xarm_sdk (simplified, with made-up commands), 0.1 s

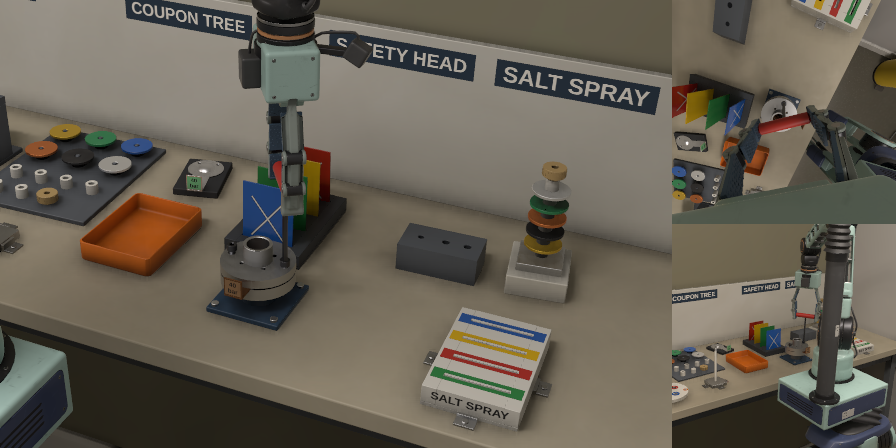R 405 -209 185, 0 0 -100, -82 -57 0, 78. Base. Camera -572 -648 775, 80 30 -52, 37 -93 3
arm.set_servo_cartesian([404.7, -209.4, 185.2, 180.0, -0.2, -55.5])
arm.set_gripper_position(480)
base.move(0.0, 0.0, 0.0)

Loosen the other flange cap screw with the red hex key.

arm.set_servo_cartesian([405.2, -209.8, 192.1, 180.2, -0.8, -57.2])
arm.set_gripper_position(420)
base.move(-0.2, 0.1, 0.0)
